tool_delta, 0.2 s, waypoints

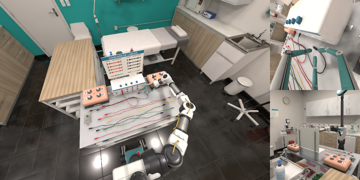R 104 905 591, -76 64 -8, 64 77 7, 26, tips 0 -19 199, 17 10 199, -17 9 199. Base. Camera 969, 0 84 54, 100 0 0

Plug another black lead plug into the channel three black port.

R500512516500493493499i500500499m500500500 B500500500
